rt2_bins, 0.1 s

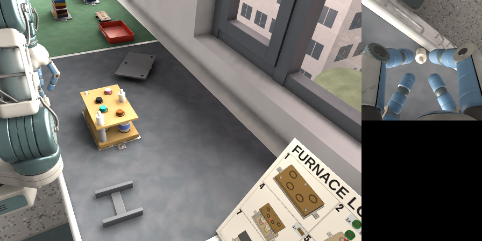R 252 272 80, 0 0 -100, 15 99 0, 40, tips 0 -29 158, 29 0 158, 0 30 157, -29 0 157. Base. Camera 245 -673 667, 40 65 -64, 88 -48 6

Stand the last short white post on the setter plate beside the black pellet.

0 129 128 124 128 128 128 192 128 128 128 128 128 128 128 128 128 128 128 128 128 128 128
